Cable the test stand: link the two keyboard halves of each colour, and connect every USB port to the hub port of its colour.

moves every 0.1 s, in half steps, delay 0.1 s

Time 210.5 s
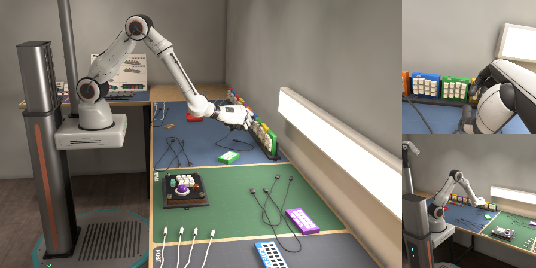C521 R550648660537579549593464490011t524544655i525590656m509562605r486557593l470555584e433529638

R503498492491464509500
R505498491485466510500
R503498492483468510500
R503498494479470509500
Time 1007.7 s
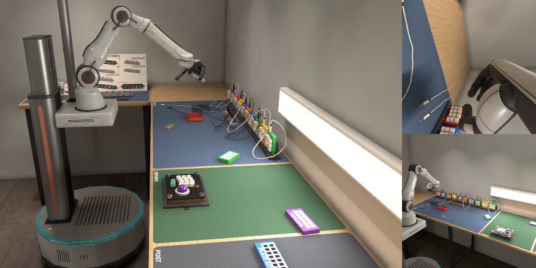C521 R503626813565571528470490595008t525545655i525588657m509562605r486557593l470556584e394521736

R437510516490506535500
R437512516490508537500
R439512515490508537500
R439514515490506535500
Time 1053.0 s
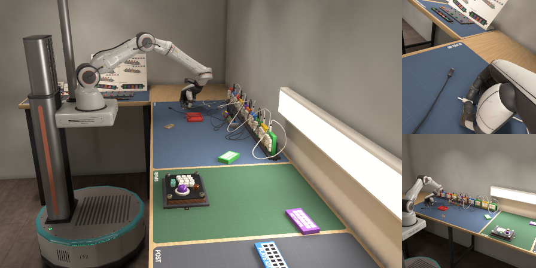C521 R473669805482598490452500588000t524553655i526578657m509562605r486557594l469555584e421555751

Rt500502498i500497497m500500497r500500497l501501498
Rm500500495r500500496l501501496
Rt501504499i501496499r500500496
Rm500500496r499500496l500501497
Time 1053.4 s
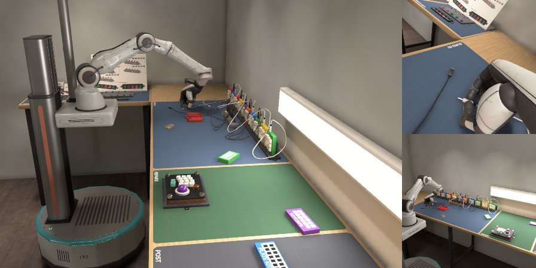C521 R473669805482598490452500588000t524553654i526577656m509562601r486557590l470556581e421555751

Rm500500496r499501497l500501497
hold
Rr500501498
R498496498i500497498m500500501r500501500l501500501
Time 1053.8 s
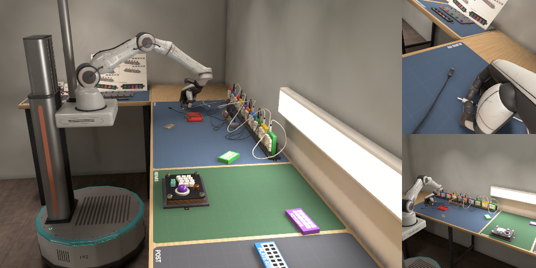C521 R473669805482598490452500588000t525553654i527577657m509562597r486558587l469557578e421555751

R498490498m500500502r500500501l501499502
R498480498m500500503r500500502
R500472498i500496498r500500502l500499502
R500464498t501504498i501495498
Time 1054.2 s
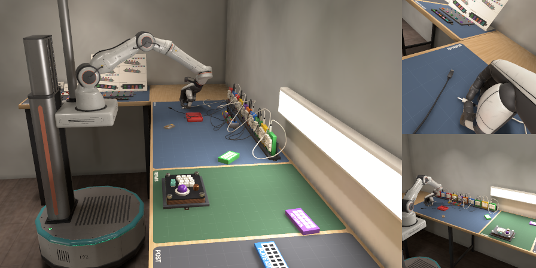C521 R473666805482598490452500588000t525553654i526577657m509562599r486558588l470556580e421554751

R500454498t500505498r500500499l501500500
R504440500500500498500t500506498i501494497m500500499l501501498
R511422505502502496500m500500498r500501497
R519410510507506489500t501507497i501493496m500501497l500501498
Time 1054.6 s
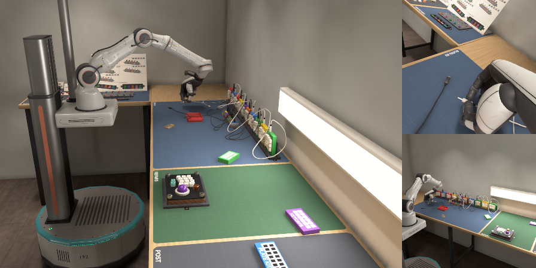C521 R474655805483598490453501588000t525553654i526577657m509562599r486558588l470557579e418550750

R530408515512510478500t501508497i502492496m500501497r500501498l500500498
R538418516515514472500t501508496r500500498
R543432519515514470500t501509496i502491495m500500498
R545444519514514468500i501490495r499501498l501501499
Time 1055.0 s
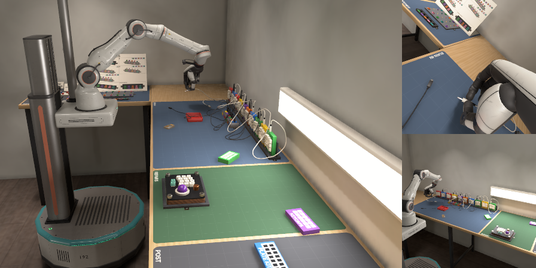C521 R483637810500600499460500592000t525554655i527577657m509563596r486559585l469557577e411538746

R545452521514516468500t501510495i501490494
R545460521514516466500t501511495i502489494
R545468521512514466500r500500501
R547470523512514466500t501512494i502488493m500500501l500499501
